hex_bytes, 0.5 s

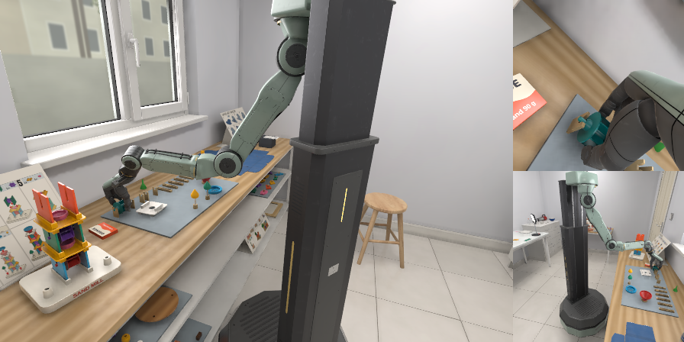R -536 549 1015, 6 99 15, -93 0 38, 27, tips 19 23 149, 20 86 150, 8 52 90, -13 48 80. Base. Camera 595, 1 35 94, 100 -4 0

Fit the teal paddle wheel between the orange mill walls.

800800800800800800E05801848801810784802800800800800800800800800800
